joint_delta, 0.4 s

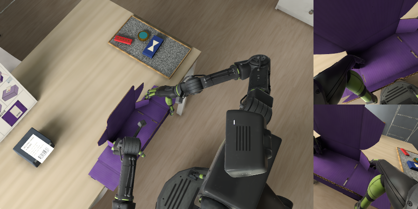R joints 14 67 -37 126 36 -46 68, 415 -215 810, 6 42 -91, 100 -6 4, 96, tips 13 -21 118, 21 114 119, 4 116 120, -12 116 116, -28 111 98. L joints 51 23 -61 107 45 -96 68, 422 24 818, -35 -13 -93, -94 5 35, 96, tips 15 16 121, 21 -104 125, 6 -106 124, -17 -107 120, -28 -101 104. Torso joints 372. Base. Camera 159 422 2306, 16 -39 -91, -89 -46 4

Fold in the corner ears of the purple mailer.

R522476494488507475493500t503505503i499500500m500485505r500487505l500490506 L489500503484518508496500t501498501i500499500m498500501r504506502 B500500500
